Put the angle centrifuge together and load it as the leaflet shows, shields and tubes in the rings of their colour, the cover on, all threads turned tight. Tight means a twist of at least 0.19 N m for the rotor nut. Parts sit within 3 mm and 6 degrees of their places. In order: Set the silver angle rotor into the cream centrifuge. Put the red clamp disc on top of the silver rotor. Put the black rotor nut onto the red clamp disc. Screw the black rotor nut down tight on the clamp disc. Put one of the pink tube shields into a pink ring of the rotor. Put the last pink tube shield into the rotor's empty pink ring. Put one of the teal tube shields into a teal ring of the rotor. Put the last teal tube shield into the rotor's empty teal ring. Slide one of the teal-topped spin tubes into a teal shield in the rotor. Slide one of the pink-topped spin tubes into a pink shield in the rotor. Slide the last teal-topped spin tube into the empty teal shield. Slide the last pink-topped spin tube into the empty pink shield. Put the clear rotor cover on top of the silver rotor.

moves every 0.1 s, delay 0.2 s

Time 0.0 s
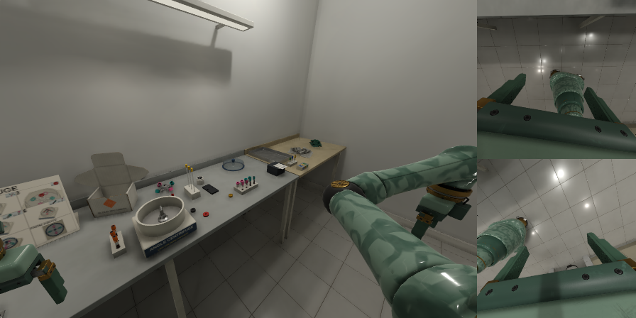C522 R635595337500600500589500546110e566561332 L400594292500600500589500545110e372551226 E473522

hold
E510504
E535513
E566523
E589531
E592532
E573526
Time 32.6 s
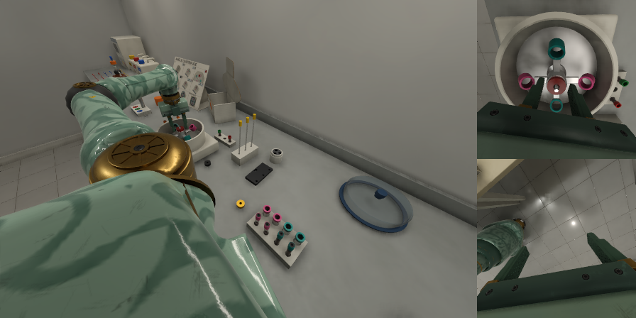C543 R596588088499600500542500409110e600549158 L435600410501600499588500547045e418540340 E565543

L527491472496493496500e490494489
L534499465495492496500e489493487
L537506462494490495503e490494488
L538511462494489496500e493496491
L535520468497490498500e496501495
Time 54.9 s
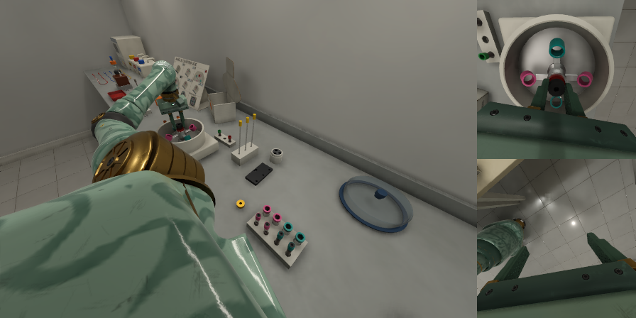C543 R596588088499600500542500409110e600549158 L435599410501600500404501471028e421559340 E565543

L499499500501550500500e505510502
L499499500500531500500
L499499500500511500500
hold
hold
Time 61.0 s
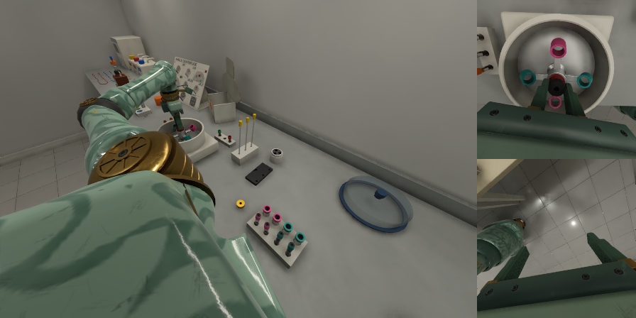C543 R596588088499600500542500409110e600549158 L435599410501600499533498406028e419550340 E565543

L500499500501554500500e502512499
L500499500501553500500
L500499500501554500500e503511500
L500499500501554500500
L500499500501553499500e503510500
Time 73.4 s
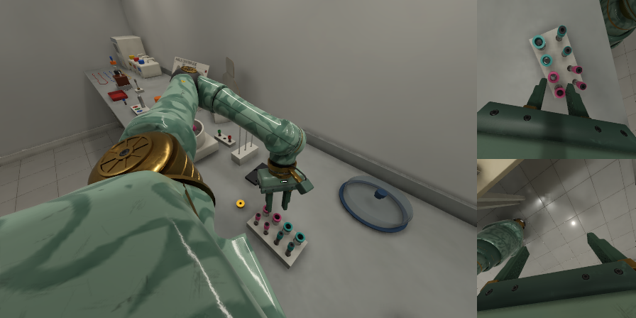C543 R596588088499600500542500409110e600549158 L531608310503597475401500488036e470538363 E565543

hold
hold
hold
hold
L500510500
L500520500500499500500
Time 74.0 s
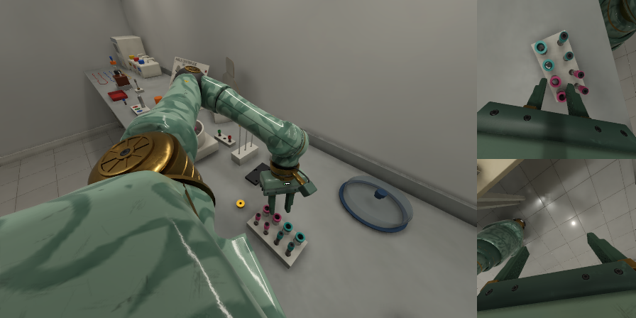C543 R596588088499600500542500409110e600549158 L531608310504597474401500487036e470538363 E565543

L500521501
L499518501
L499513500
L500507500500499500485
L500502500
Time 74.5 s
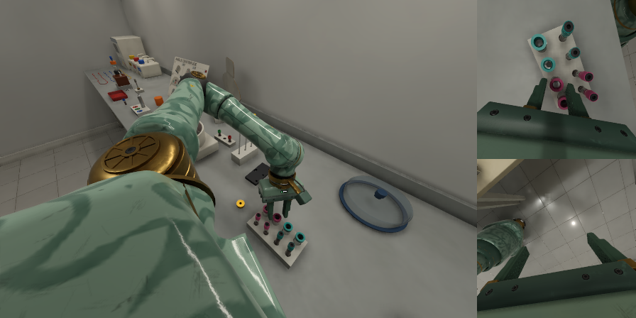C543 R596588088499600500542500409110e600549158 L531619311504597474401500486036e472542363 E565543

L499500500500500500500
hold
L499498500500500500494
L500487500e499491500
L500474501e493489500
L500467508499500495500e476494498
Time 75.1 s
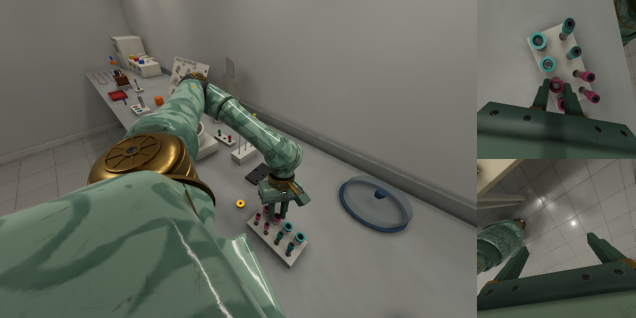C543 R596588088499600500542500409110e600549158 L531616311504597474401500486025e472540363 E565543

L499467517498499489500
L495471531497498484500
L489476542497496481500
L481483547498488482500
L476489547499480485500
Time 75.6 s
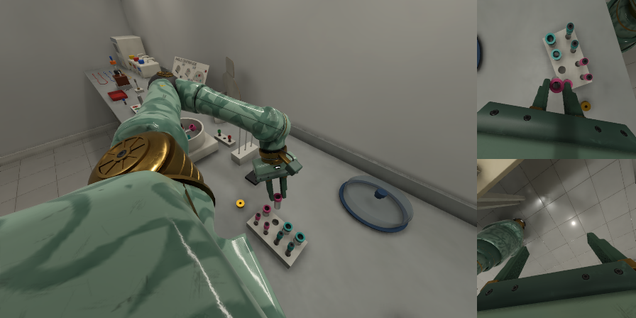C543 R596587088499600500542501409110e600549158 L529600323526592470404521482025e445543357 E565543

L473493547499478488500e443525456
L471494548498478489500e453524455
L469495547498479490500e463522457
L466495547499479491500e472519460
L466494546499479491500e478515464
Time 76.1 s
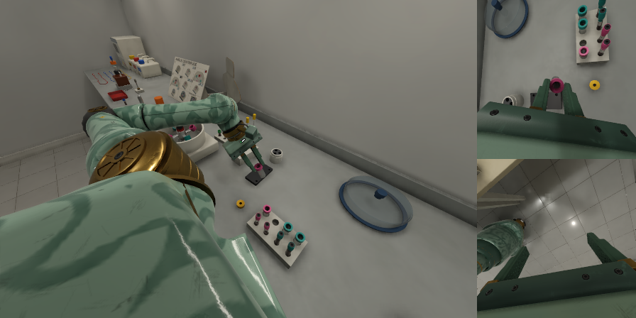C543 R596588088499600500542501409110e600549158 L515596349557581483426541448025e415556334 E565543

L465492545498478491500e483512468
L463491543495478493500e488509475
L462490541492477495500e492501484
L460489540491476496500e494497489
L460487539491476496500e494495491
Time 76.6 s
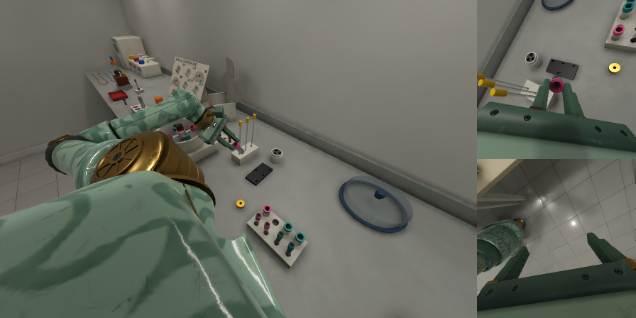C543 R596588088499600500542500409110e600549158 L495592373570571504460544420025e406562319 E565543

L459487538490476495500e494491493
L457488537490475495500e495491495
L455491536490474495500e497493496
L454496535490474496500
L453500534490474496500
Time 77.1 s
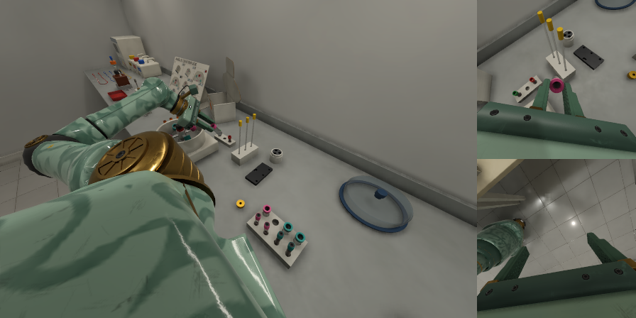C543 R596588088499600500542500409110e600549158 L472586393570568523505528404025e403558315 E565543

L452504532489474496500
L453508529489474496500
L456510525490475497500
L464509520492480497500
L474507514495486498500
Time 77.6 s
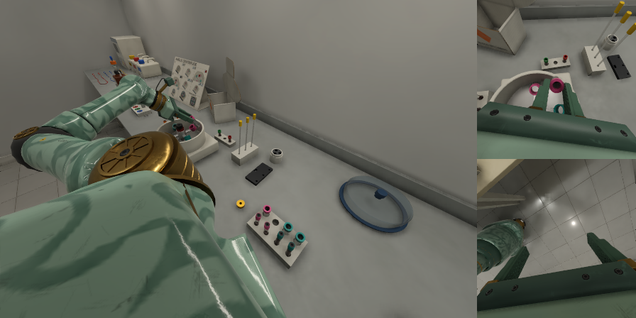C543 R596588088499600500542500409110e600549158 L446589410560569540551507414025e403553316 E565543

L487504508497492500500
hold
hold
L500500500
hold
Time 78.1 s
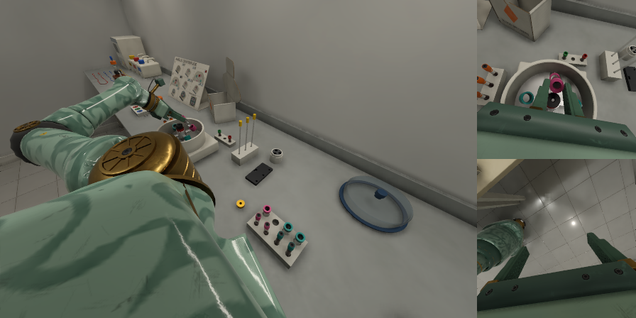C543 R596588088499600500542500409110e600549158 L439591414555571545562502421025e403552317 E565543

L501501500
L502504502
L504508504501500500500
L504511504501499500500
L505512504
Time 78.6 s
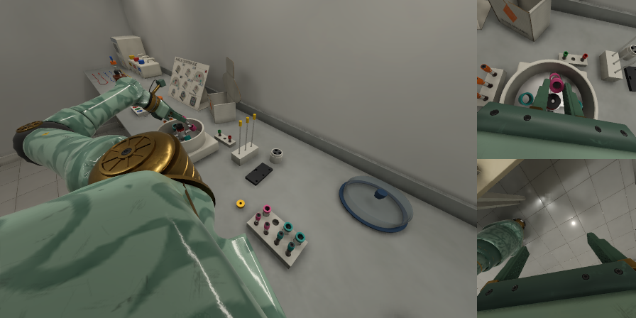C543 R596588088499600500542500409110e600549158 L440593415555571545562502421025e404553318 E565543

L506513505
L506515506e505511506
L507516506
L506515506500500501500
L504510504
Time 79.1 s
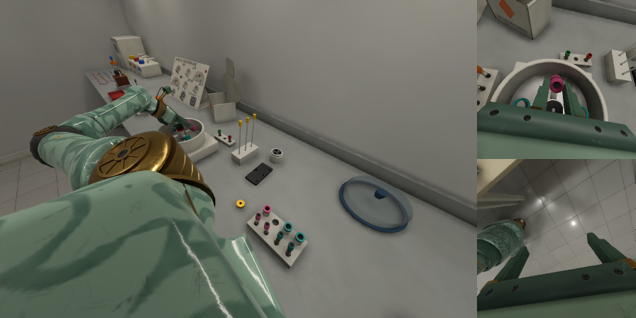C543 R596588088499600500542500409110e600549158 L444600418555570545562502422025e406557321 E565543

L503506502
hold
hold
hold
L500500500
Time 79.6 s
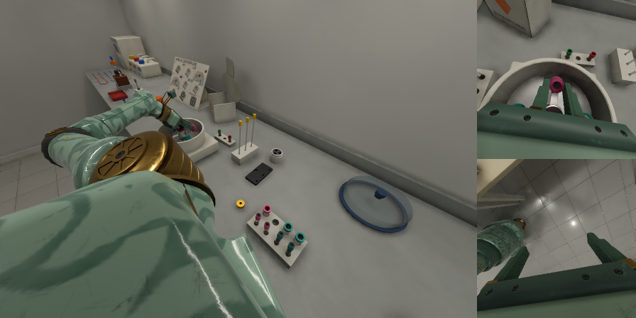C543 R596588088499600500542500409110e600549158 L445604419554571546562503422025e407558322 E565543

L500500500500500500512
hold
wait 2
L498494497
L495483492500501500500
L504479483501506505500
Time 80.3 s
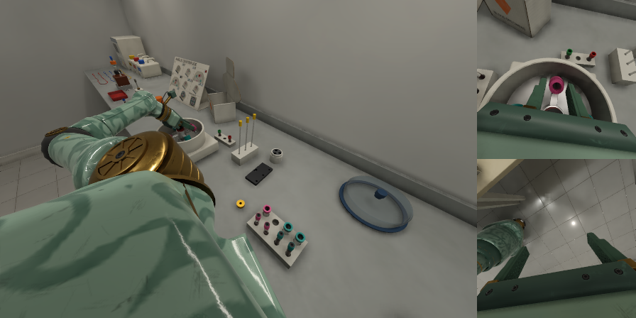C543 R596588088499600500542500409110e600549158 L445604419554571545562503422037e407558322 E565543

L523485474502513512500
L538492468502519516500
L544495465502521518500e498479501
L544497464501522518500e500480504
L543500463500523516500e505481512
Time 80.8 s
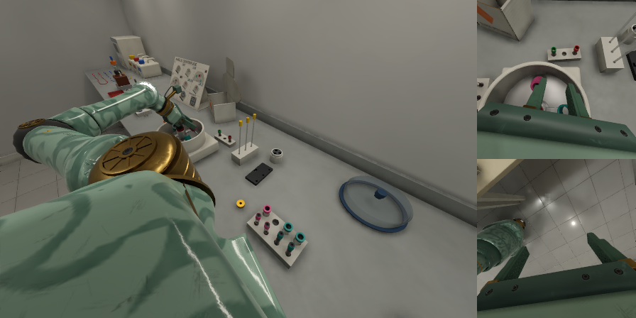C543 R596588088499600500542500409110e600549158 L455596407549579537543515411037e403548319 E565543

L543503461498523515500e508481516
L542507459496523515500e512483521
L541508458494524515500e516486526
L539508458494524514500e520488529
L537509457494524512500e522492529
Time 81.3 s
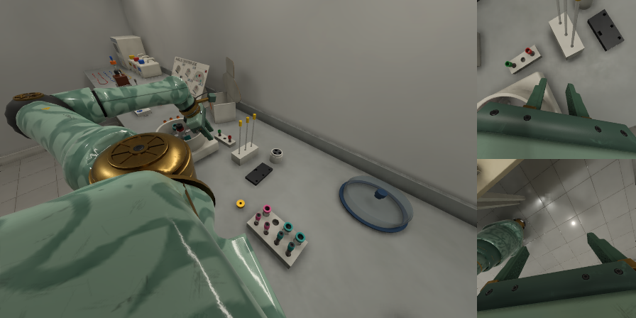C543 R596588088499600500542500409110e600549158 L478597385534593517497520402037e408538328 E565543

L536508455494525509500e523497528
L535507453493527507500e525501528
L533507453493527506500e528503528
L532507452493527505500e531506528
L532507452493527504500
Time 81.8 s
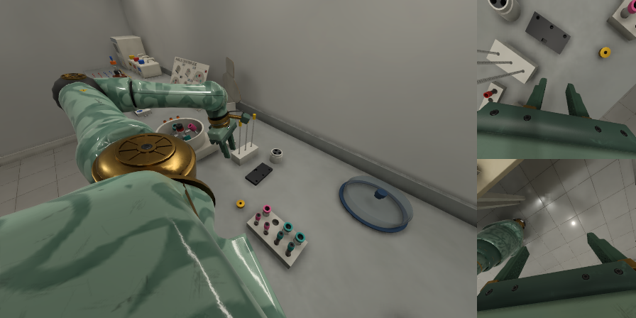C543 R596588088499600500542500409110e600549158 L498602361518598495449505414037e422537343 E565543

L531507452495528501500
L530508452496529498500
L529508452496529496500
L528508454497528496500
L524507460497525496500
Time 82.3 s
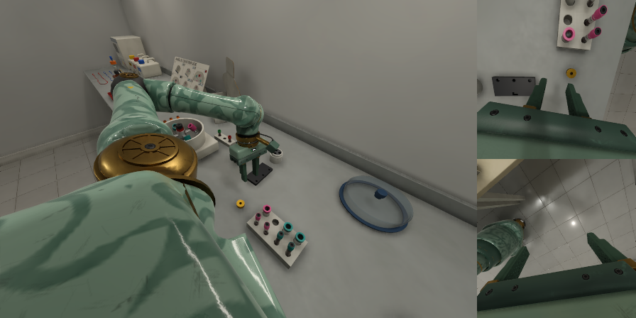C543 R596588088499600500542500409110e600549158 L515606335507598480412496452037e442541356 E565543

L518505469497519497500
L511502481498511498500
L504500492
L500500498500501499500
hold
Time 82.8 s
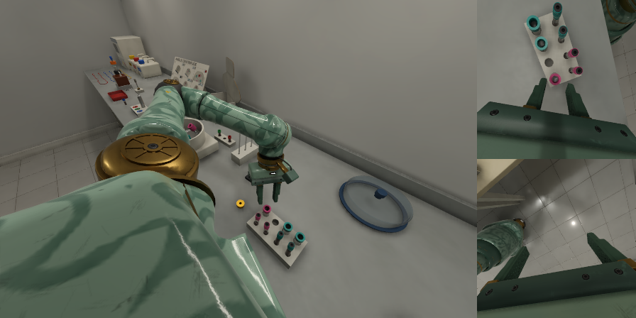C543 R596588088499600500542500409110e600549158 L524609318503596474401499486037e457546361 E565543

hold
L500509501
L500519500
L500521500
L500518500
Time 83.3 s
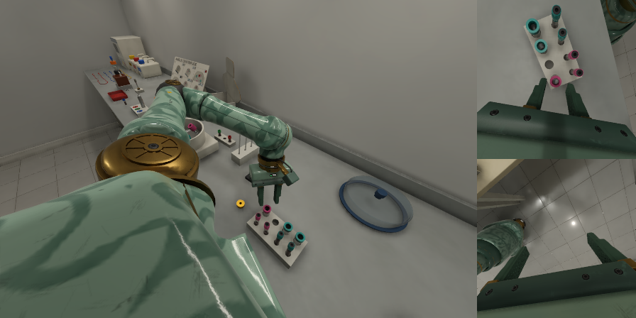C543 R596588088499600500542500409110e600549158 L524612318504596474401500486037e457547361 E565543

L499512500
L499506500501500500484
L500503500
L500501500
hold
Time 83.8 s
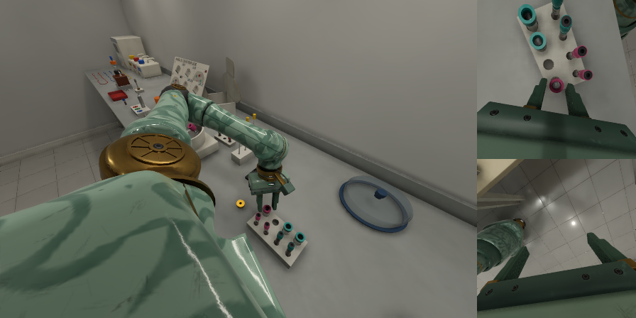C543 R596588088499600500542500409110e600549158 L524619318503597474401500486025e459549361 E565543

L500498500500500500494
L500486500
L498473502500499500500
L490467510500493502500
L480468521500487505500
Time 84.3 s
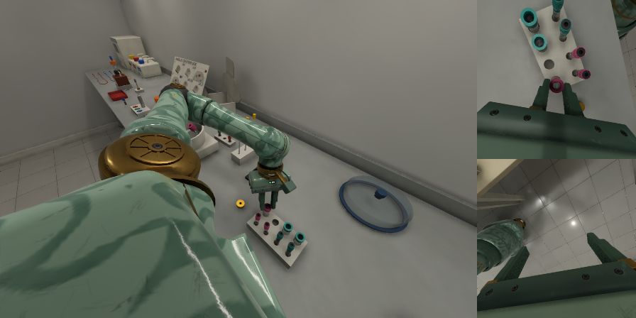C543 R596588088499600500542500409110e600549158 L524613318504597475401500486025e457547361 E565543

L470473531500482508500
L464476538500477510500
L460479541500475511500e459490481
L458481541501474512500e463492480
L456484541502474512500e468493480
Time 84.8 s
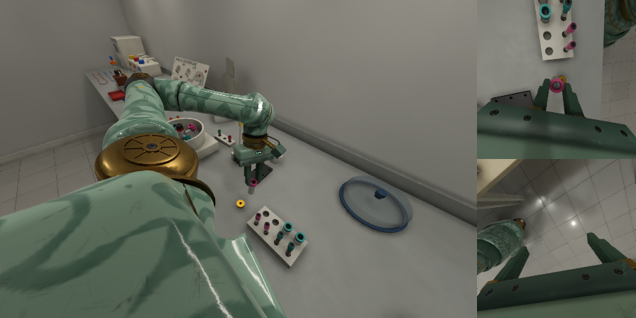C543 R596588088499600500542500409110e600549158 L509598335499597475413487452025e437539354 E565543

L454486540503475512500
L452489539503475513500
L452492539503475513500
L452493540503476512500e485489485
L452492540504476510500e487491486
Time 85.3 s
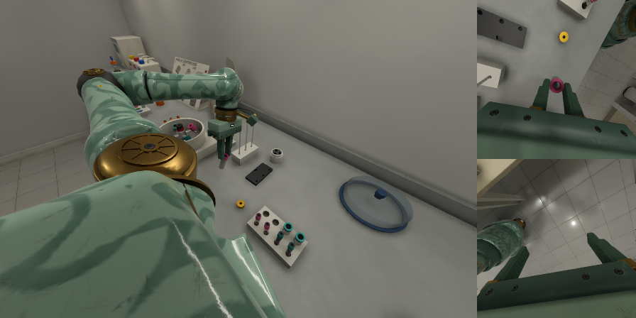C543 R596588088499600500542501409110e600549158 L485592356490597477449475418025e423534344 E565543

L452492540505477509500e491489489
L452492539505478509500e495490493
L452493540505477509500e498492496
L454494541505477509500e502495501
L454497542505477508500e505499505
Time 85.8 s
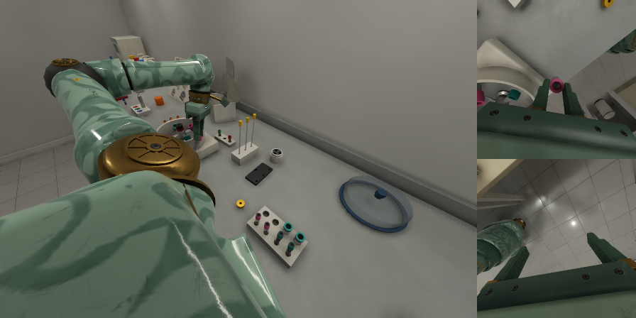C543 R596588088499600500542501409110e600549158 L457587380484596478497477403025e418529338 E565543

L454500542505476507500e508503509
L456505541505476506500e511506512
L460509539505477505500e514509514
L468509532505481504500e515510516
L477507524504486503500
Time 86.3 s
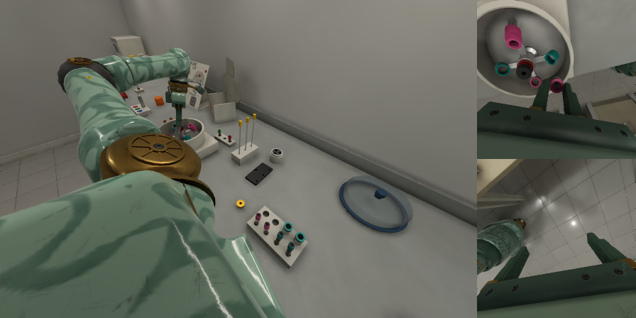C543 R596588088499600500542501409110e600549158 L436589400484596477537484408025e423531344 E565543

L487503513502492502500
L495501504501497501500
hold
hold
L496504498
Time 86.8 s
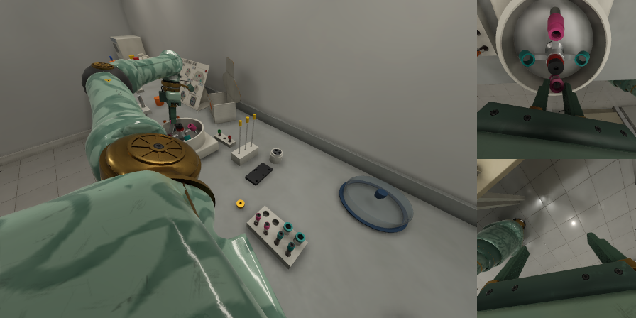C543 R596588088499600500542500409110e600549158 L430591406484596478549488414025e427533347 E565543

L493509496500500501500
L493511495
L494512495
L494513495
L494514494
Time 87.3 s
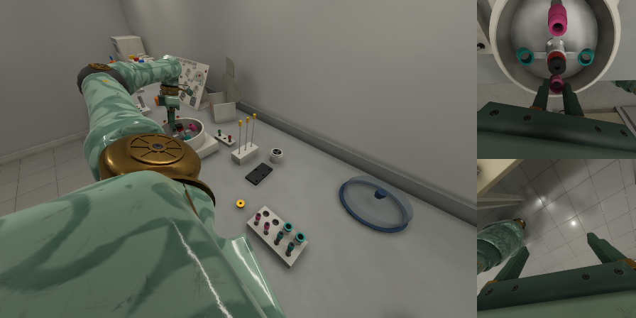C543 R596588088499600500542500409110e600549158 L428595404483596478549489414025e425533346 E565543

L494514494
L494513495
L495509496
L497505497
L499502499
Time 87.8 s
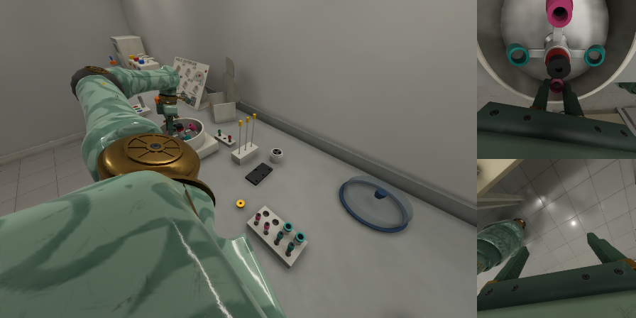C543 R596588088499600500542500409110e600549158 L425603402483596478549489414025e423534344 E565543

hold
hold
hold
L499500500500500500512
hold
hold
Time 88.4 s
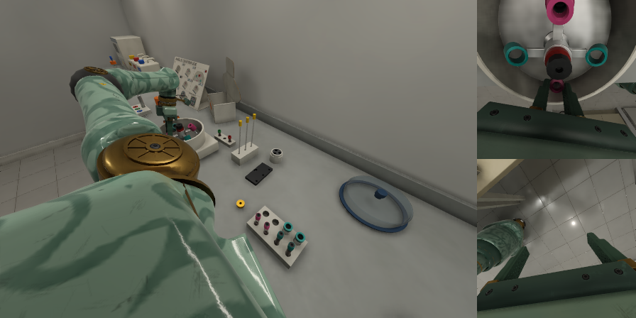C543 R596588088499600500542500409110e600549158 L424603401483596478549489414025e423534344 E565543

hold
L503493502
L508481506
L515470509
L522464510
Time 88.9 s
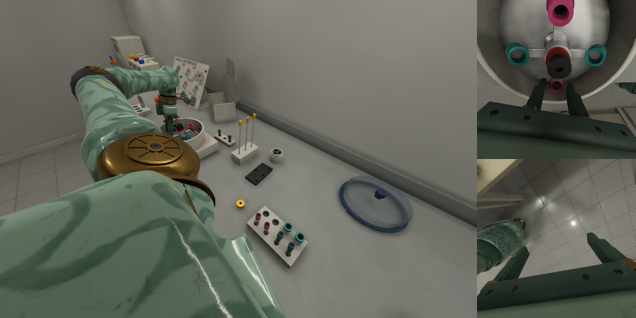C543 R596588088499600500542500409110e600549158 L426600403484596478549489414037e424534344 E565543

L530469499498504499500e506495504
L538483482495510496500e497494496
L543495469494513494500e491494491
L544503463494512494500e491497492
L546507461494513493500
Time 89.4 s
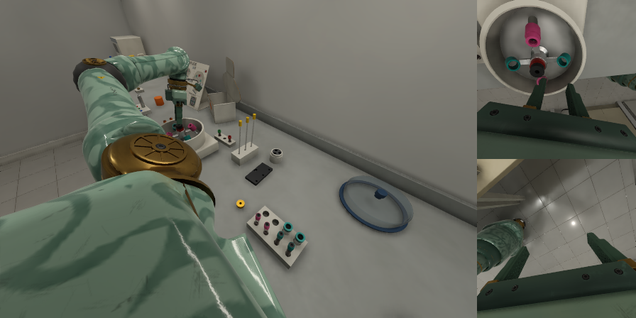C543 R596588088499600500542500409110e600549158 L446588396485596475536481408037e424530344 E565543

L546508462494515491500
L546509461494517489500
L546508461494518489500e500506501
L547508462494518489500e502511504
L547508462495517489500
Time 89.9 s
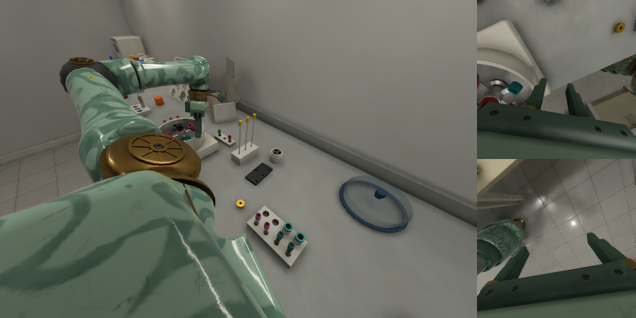C543 R596588088499600500542500409110e600549158 L470592375492595469503469405037e422531343 E565543

L546508461495517490500
L545508461495517490500
L545508460495518490500
L544508459496517490500
L542508458497517490500e519513514
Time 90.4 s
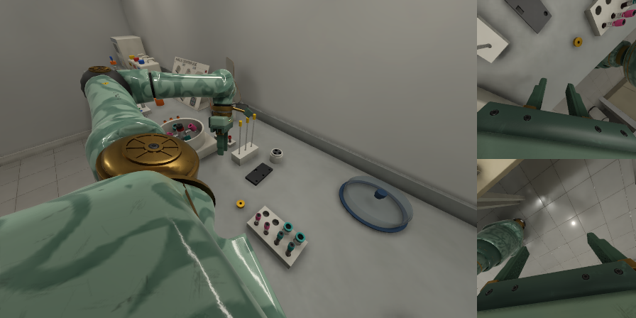C543 R596588088499600500542500409110e600549158 L492596357497593463470464411037e428535348 E565543

L541508456498517490500
L539508456499517490500
L538509455499517490500
L537509454499518489500
L537509454499519489500
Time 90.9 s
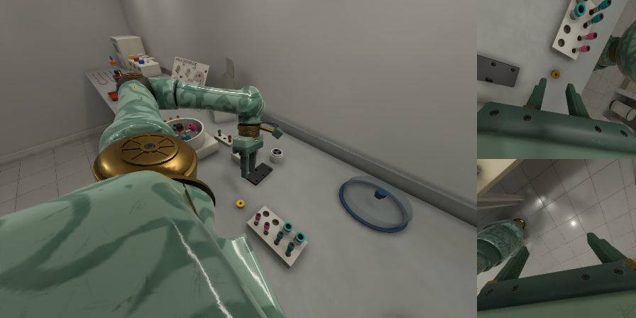C543 R596588088499600500542500409110e600549158 L514601334501592461439470427037e441541356 E565543

L537509454499518488500
L537509453499517486500
L537508453499517485500
L536508455498517485500e545514504
L532507461498515486500
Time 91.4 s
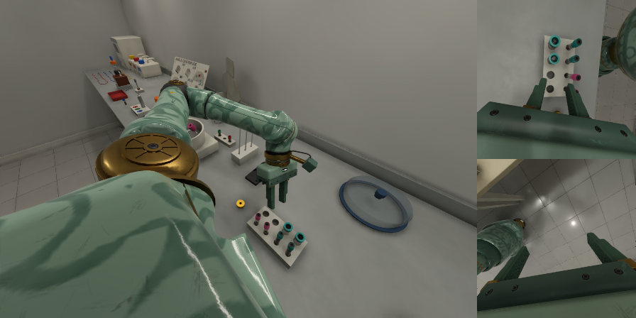C543 R596588088499600500542500409110e600549158 L535606306509591458411488455037e464548362 E565543

L525505470499511489500
L515503481499507493500
L506501491500503496500
hold
hold
